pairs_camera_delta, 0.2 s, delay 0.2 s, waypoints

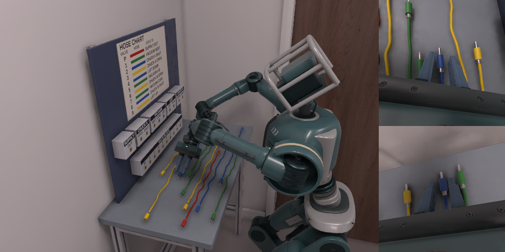R 119 -17 1750, 25 36 90, 95 11 -30, 24. L -39 197 1344, -35 92 -17, -82 -22 52, 26. Base. Camera 1618, -5 -89 -44

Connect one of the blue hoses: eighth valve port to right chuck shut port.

R: position x=+2 y=+13 z=+6 rotation rx=-0.4 ry=-0.2 rz=-0.2 | L: position x=+0 y=+11 z=+4 rotation rx=-0.2 ry=+0.5 rz=-0.1 | base forward=-1 left=+0 turn_left=+0.0
